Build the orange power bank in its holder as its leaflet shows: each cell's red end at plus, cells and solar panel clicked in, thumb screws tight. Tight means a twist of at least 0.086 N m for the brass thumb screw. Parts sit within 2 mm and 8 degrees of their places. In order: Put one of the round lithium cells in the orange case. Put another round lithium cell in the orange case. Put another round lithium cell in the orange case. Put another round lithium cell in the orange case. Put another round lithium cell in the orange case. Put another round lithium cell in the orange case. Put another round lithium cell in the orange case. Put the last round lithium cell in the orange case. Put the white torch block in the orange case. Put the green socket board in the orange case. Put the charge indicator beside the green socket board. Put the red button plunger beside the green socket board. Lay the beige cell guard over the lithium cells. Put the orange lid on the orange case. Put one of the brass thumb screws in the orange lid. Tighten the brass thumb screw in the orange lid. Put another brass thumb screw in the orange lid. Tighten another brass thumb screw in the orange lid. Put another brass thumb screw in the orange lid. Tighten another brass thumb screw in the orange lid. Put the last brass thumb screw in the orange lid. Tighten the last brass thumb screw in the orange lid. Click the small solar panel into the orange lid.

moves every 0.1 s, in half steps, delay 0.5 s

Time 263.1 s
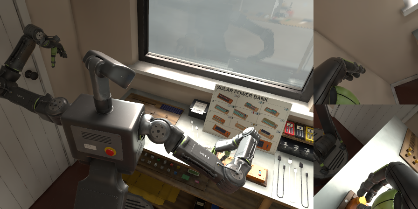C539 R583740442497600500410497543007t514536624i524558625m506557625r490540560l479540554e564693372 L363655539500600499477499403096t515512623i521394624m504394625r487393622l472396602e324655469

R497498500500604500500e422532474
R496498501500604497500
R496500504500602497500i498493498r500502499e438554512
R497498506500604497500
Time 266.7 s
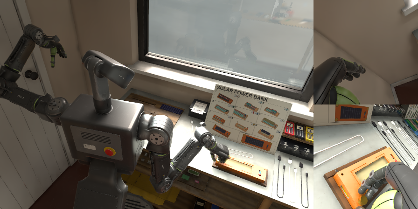C539 R582741442502600500597498523019t515530624i524565625m506564625r490540561l478540555e509739399 L362655539500600499477499403096t515512623i521394624m504394625r487393622l472396602e324655469

R506498500503386500500l500501501
R506498500503386500500r500500501e602438473
R504498501500386500500e611416472
R504498501500386500500e617396478
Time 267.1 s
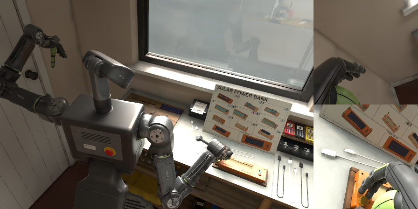C539 R582741442501600501549499587019t515530624i524565625m506564625r490541565l479538558e523731381 L362655539500600499477499403096t515512623i521394624m504394625r487393622l472396602e324655469

R504496501500388500500e617382494
R503498503501388501500e609378517
R501498504501388501500e599380541
R501498504500388500500e587384560
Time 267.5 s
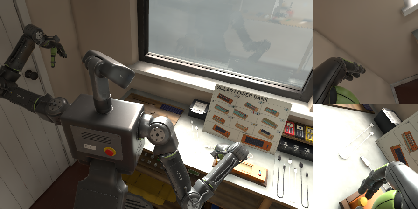C539 R582741441499600502466498594019t515530624i524565625m506564625r490540566l479539559e544718374 L362655539500600499477499403096t515512623i521394624m504394625r487393622l472396602e324655469

R500498503500388500500e573388574
R500498503500388500500e557390581
R499498501500388500500
R497496500501390501500e529376593
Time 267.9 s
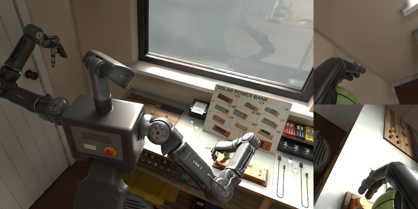C539 R583741441497600500407498536019t515530624i524565625m506564625r490541566l479539559e568692378 L363655539500600499477499403096t515512623i521394624m504394625r487393622l472396602e324655469

R499496499501418501500
R499498499500462500500
hold
hold
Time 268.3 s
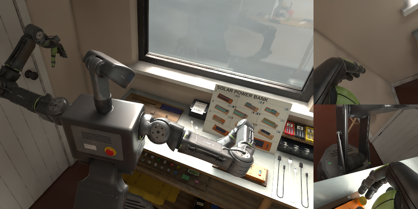C539 R583740442499600497411497454019t515530624i524565625m506564625r490541566l479539559e581667396 L363655539500600499477499403096t515512623i521394624m504394625r487393622l472396602e324655469

hold
hold
R499498501500502500500t500503500i500496500m500495500
R500498503501504501500
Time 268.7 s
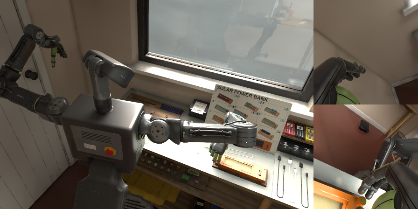C539 R583740442500600496443497418019t515530624i524565625m506564625r490541566l478539559e582656404 L363655540500600499477499403096t515512623i521394624m504394625r487393622l472396602e324655469

Ri500496500m500495500
R499500499500502500500t500503500i500496500m500495500
R499500499500504500500i500495500m500500499
R500498500500510500500t500503501i500497500m500501500
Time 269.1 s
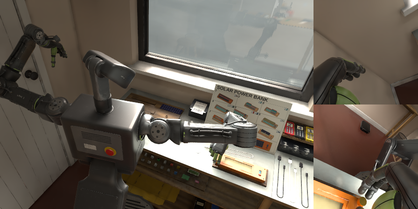C539 R583740442500600496442497419018t515531624i524564625m506563625r490541566l479539559e582656404 L363655540500600499477499403096t515512623i521394624m504394625r487393622l472396602e324655469

R501498499500544500500t500501499i499499499m500498499
R501500499500580500500t501506498i499497499m500495499r500500498l500500498e487590431
R500502500500596500500t501505498r500500497l501500497
R501500496500602500500i499495499e461604423
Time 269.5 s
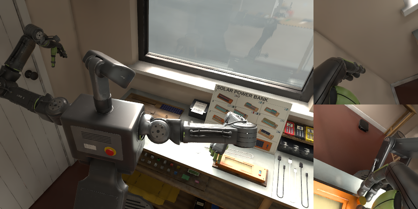C539 R583740442499600496440497420010t515534624i524559626m506559626r490541566l478539559e582656404 L363655539500600499477499403096t515512623i521394624m504394625r487393622l472396602e324655469

R500500497500604500500t501506498i499495498r500500497l501501497
R500500497499606499500t501508498m500497499r500500497
R500500497499604499500t502509497l500500498
R500500497500604500500r500500497l500500498
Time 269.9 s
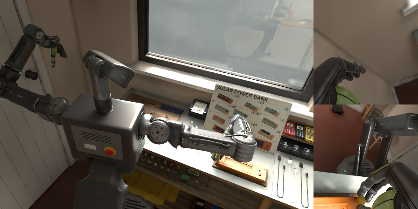C539 R583740442498600498409497458008t515535624i524559626m506557625r490541564l479539558e579672392 L363655540500600499477499403096t515512623i521394624m504394625r487393622l472396602e324655469

R500500497500604500500l500500498
R497500497500604500500m500496498r500501497l500501498
R496500499500604500500
R497500500499602499500
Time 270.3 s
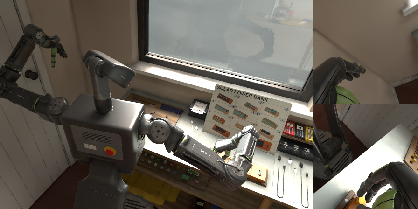C539 R583741442497600500406498535007t514535624i524559625m506557625r490540561l479540555e568690376 L363655539500600499477499403096t515512623i521394624m504394625r487393622l472396602e324655469

R497498500499604499500i498495498r499501498l500501499
R496498501500602500500
R497500503501602499500
R496500504500602497500e439554513
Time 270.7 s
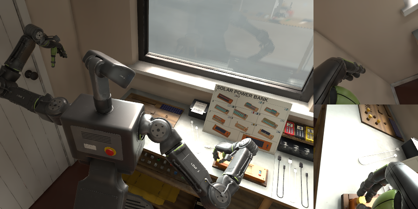C539 R583741441498600502458498591007t514536623i524559625m507557625r490541558l479541552e551701362 L363655539500600499477499403096t515512623i521394624m504394625r487393622l472396602e324655469

R496498504499604499500
R497498506500602500500
R497500506500604500500
R499500507500606500500
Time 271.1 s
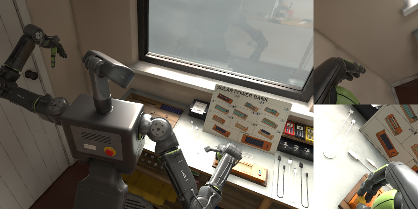C539 R583741441500600502534498594007t515536623i524559625m507557625r490542556l478542551e535707356 L362655539500600499477499403096t515512623i521394624m504394625r487393622l472396602e324655469

R499498507497604500500
R501498507497600500500e517554626
R503498506499584499500e472562654
R500498506497562500500e435554666
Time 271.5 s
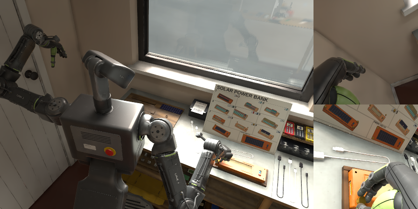C539 R582741441502600501591498542007t515536623i523559625m507557625r490542556l478542551e526722367 L362655539500600499477499403096t515512623i521394624m504394625r487393622l472396602e324655469

R497498506499552501500e438530655
R499498504499552501500e453508633
R501498504499568501500e465492645
R503498506497584500500e475472660
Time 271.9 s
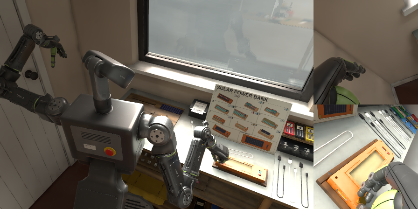C539 R582741441504600500596496471008t515535623i523559625m507557625r490542556l478542551e524736394 L363655539500600499477499403096t515512623i521394624m504394625r487393622l472396602e324655469

R500498506497562500500e488472612
R501498504497526500500
Rt501506498i499493498r500501499
hold
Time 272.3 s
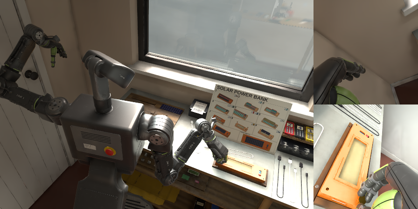C539 R582740442502600499573498432007t515536623i523560625m507557625r490542556l478542551e512739426 L362655539500600499477499403096t515512623i521394624m504394625r487393622l472396602e324655469

Ri499494498
Rt500502499i499498499m500499499
R503498503501498501500t500499500i500501500m500501500r500499500
R503496503501496501500t500497500i500503500m500503500
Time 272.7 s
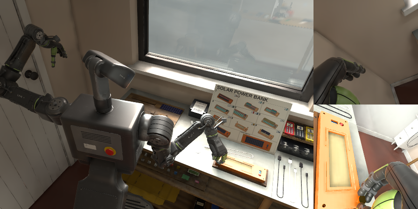C539 R582740442502600497551496414007t515536623i524560625m507557625r490542556l478542551e510736440 L362655540500600499477499403096t515512623i521394624m504394625r487393622l472396602e324655469

R503496500500492500500t500497500i500503500m500503500
R504498499500458500500t500498500e499516443
R504500499500416500500e488526401
R503500497500392500500i500499500
R500500497501386501500i500499500e482516387
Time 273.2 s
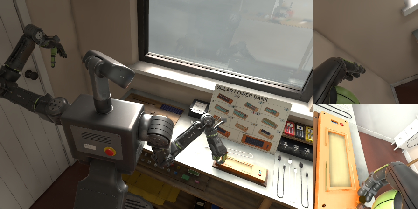C539 R582740442502600497551497414010t515535623i524562625m507559625r490542556l478542551e510736440 L362655540500600499477499403096t515512623i521394624m504394625r487393622l472396602e324655469

R500498497503388500500
R503498497501390499500
R503498497501392499500
R503498497503392500500
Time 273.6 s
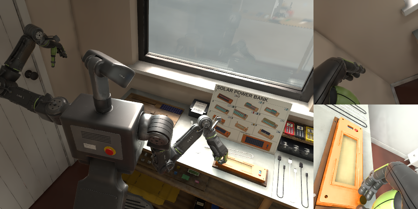C539 R582740443502600498582497443015t515533623i524564625m507562625r490542556l478542551e508740424 L362655540500600499477499403096t515512623i521394624m504394625r487393622l472396602e324655469

R504500499501390501500
R504500499501388501500e563462413
R504500499503388500500m500499499
R506498500503388500500e584456454
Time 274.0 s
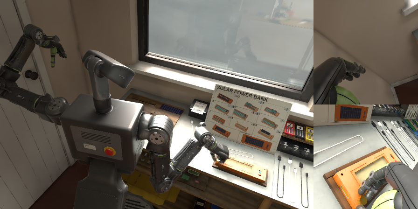C539 R582741442503600499597498523014t515533623i524563625m507562625r490542556l478542551e509739399 L362655539500600499477499403096t515512623i521394624m504394625r487393622l472396602e324655469

R506498500501388501500
R506498500501386501500m500499500
R504498501501386501500e610416473
R504498501501388501500m500500501e617392472
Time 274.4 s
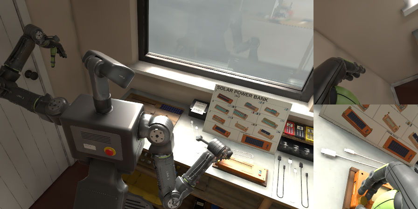C539 R582741442501600501548499588015t515533623i524563625m507562625r490542556l478542551e523731380 L362655539500600499477499403096t515512623i521394624m504394625r487393622l472396602e324655469

R504498501500390500500e616382493
R503500503500388500500e609382520
R501498504500386500500e601378543
R499498504501388501500e584392560
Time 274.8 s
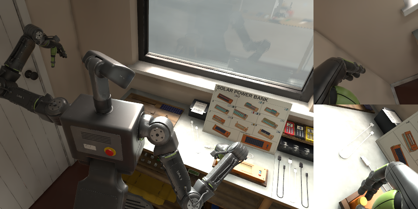C539 R582741441499600502465498594014t515533623i524563625m507561624r490542556l478542551e545718375 L362655539500600499477499403096t515512623i521394624m504394625r487393622l472396602e324655469

R499498504501392501500t500499501m500503500r500499502l500499501
R500498503500396500500t500498501i500501500r500498503
R500498503500406500500r500498503l500499501e540410567
R499498499500422500500t500498500r500500505l501499505e535374573
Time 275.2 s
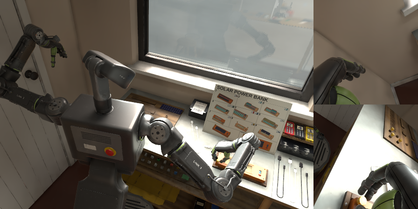C539 R583741441498600499407498536014t515533623i524563625m507561625r490542556l478542551e568692378 L363655539500600499477499403096t515512623i521394624m504394625r487393622l472396602e324655469

R499498496500436500500r500500504l501500504
R497498497500442500500t500499500l501499503
R497498500500458503500r500500502l500500502
R500498500501480501500r500500502
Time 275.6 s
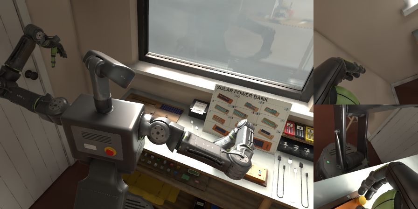C539 R583741442498600497409497458017t515531624i524564625m507564625r490540558l478541552e580673393 L363655539500600499477499403096t515512623i521394624m504394625r487393622l472396602e324655469

Rr500500502l500500502
R500498500500500500500r500500502
hold
Rl500500501
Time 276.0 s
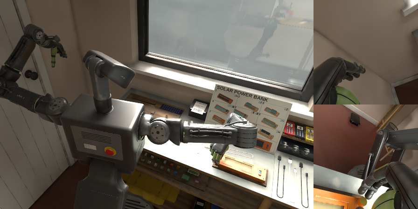C539 R583740441499600496439496421019t515530624i524564625m507564625r490540563l479540556e582654406 L363655540500600499477499403096t515512623i521394624m504394625r487393622l472396602e324655469

Ri500499500m500499500r500500501
R499500499500502500500t500504500i500495500m500495500
R499500501
R499498501500502500500i500495500m500495500
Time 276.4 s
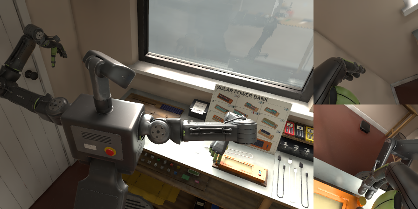C539 R583740442499600496443496418019t515530624i524564625m507564625r490540565l478539558e582653406 L363655539500600499477499403096t515512623i521394624m504394625r487393622l472396602e324655469

R500498500500504500500t500503500i500499500m500495500
Rt500503501i499500500m500495500
R500498500501504499500t500501501m500499500
R500498500501520499500t500503499i499496499m499498498r500500499l501500500
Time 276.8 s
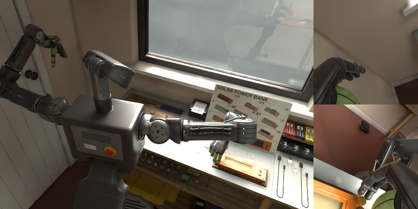C539 R583740442499600496442496419013t515532624i524561625m507560625r490540566l478539559e582653407 L363655540500600499477499403096t515512623i521394624m504394625r487393622l472396602e324655469

R501500499500544500500t501507497i499493498m499496497r500500497l501500498
R501500499500560500500e491592435
R500500500500572500500t501508498i499493499m500495499r500500497l501500497
R500500497500588500500i499493498r500500497
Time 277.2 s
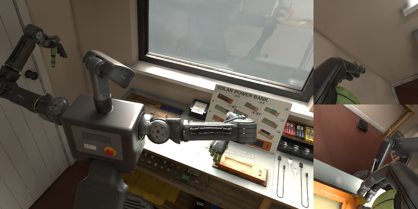C539 R583740442499600496440497420010t515534625i524561626m507558626r490540566l478539559e582654406 L363655540500600499477499403096t515512623i521394624m504394625r487393622l472396602e324655469

R500500497500598500500t502509497i499493498r500500497l500500498
R500500497500604500500t502511497i499492498r500500497l500500498
R500500497499604499500t503512496r500500497l500500498e443562430
R499500496499604499500i498493498l500501498
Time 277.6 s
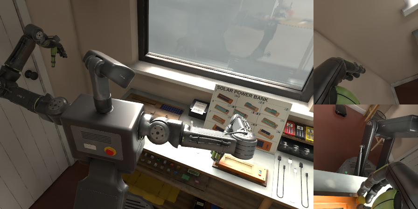C539 R583740442498600497412497452007t515535624i524560626m506555624r490540563l479540557e580671393 L363655540500600499477499403096t515512623i521394624m504394625r487393622l472396602e324655469

R499500496500606500500r500501498l500501498
R499500496500606500500r500501498l500501498
R497500497500604500500
R496500499500602500500
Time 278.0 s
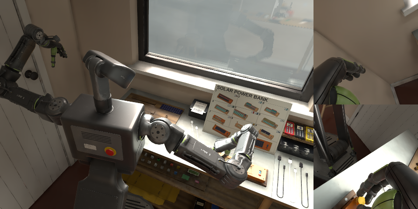C539 R583741442497600500403497525006t514535624i525558626m506554625r490540560l479540554e569689378 L363655539500600499477499403096t515512623i521394624m504394625r487393622l472396602e324655469

R496500499499604499500t504511497r500501499l500501499e412538459
R496500499499604499500
R494500500500604500500t505512496r499502499
R494500503500602500500e432548504
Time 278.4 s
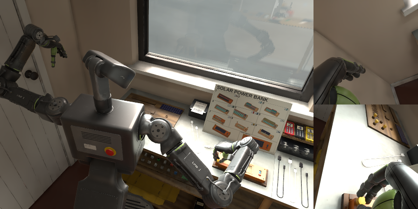C539 R583741442498600501449498586006t513535624i524558626m506555625r490540557l478541552e553701364 L363655539500600499477499403096t515512623i521394624m504394625r487393622l472396602e324655469

R494500503499604499500
R494500506499604499500
R494500506499604499500e468576575
R496500507500604500500e484574594
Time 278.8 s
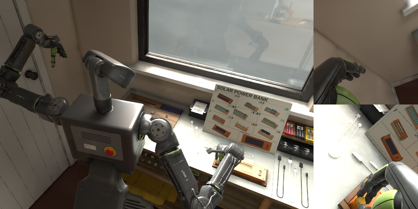C539 R583741441500600502525499597006t513535624i524558626m506555625r490541556l478542551e535708357 L363655539500600499477499403096t515512623i521394624m504394625r487393622l472396602e324655469

R496500507500604500500
R497500509499604499500
R500498508499596499500t505510497i498492497m500496498e503548631
R501498507499580499500e458550663
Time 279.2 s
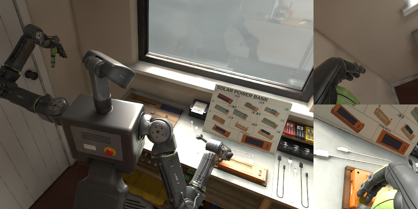C539 R582741441502600501586498551006t514536624i524559626m506555625r490542556l478542551e525723367 L362655539500600499477499403096t515512623i521394624m504394625r487393622l472396602e324655469

R500498506499566501500e434538673
R499498504499564501500e444512663
R500500506499578501500e458488666
R500498506497586500500e474470662
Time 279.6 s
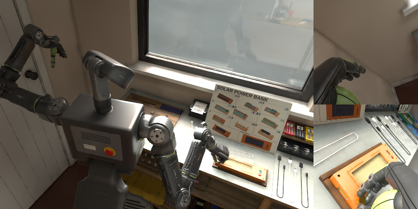C539 R582741441504600500597497477006t514536624i524559626m506556625r490542556l478542551e524735392 L362655539500600499477499403096t515512623i521394624m504394625r487393622l472396602e324655469

R500498506496558501500
Re498488537
Rt502508498m500494498
hold
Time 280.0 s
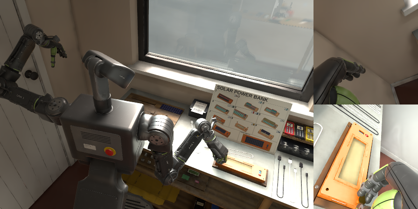C539 R582740442502600499571498430007t515536624i524559626m506556625r490542556l478542551e511739427 L362655539500600499477499403096t515512623i521394624m504394625r487393622l472396602e324655469

Rt501506498i499492497m500496498
R501498501500498500500t500502499i500497499m500499499
Rt500499500i500501500m500501500
R504498501500496500500t500497500i499503500m500503500
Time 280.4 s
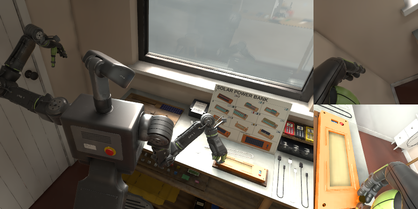C539 R582740442502600497551497414007t516537624i524561626m506557626r490542556l478542551e509735440 L363655540500600499477499403096t515512623i521394624m504394625r487393622l472396602e324655469

R504498501500488500500t500495500i499505500m500505500e503506480
R504498499501450499500t499494500i499503499m500507499r500500503l501498502e498522434
R504500496501408499500m500507500r500499504l500499503
R504500496500388500500i500499499m500505499r500500505l501498506e480524386
R501498496500386500500m500501500r500500504l500499504
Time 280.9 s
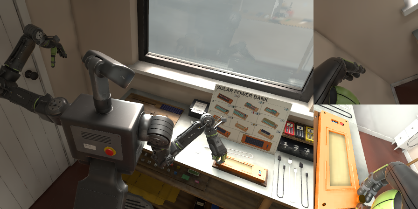C539 R582740443501600497552497414010t516536624i524563627m506559626r490542556l478542551e509735440 L362655540500600499477499403096t515512623i521394624m504394625r487393622l472396602e324655469

R501496496501388499500t500499501i500498500m500499500r500500504
R501496496501388499500m500498500r500500502l500500502
R504498496501390499500r500500502
R504498496501392499500m500499500l501500502
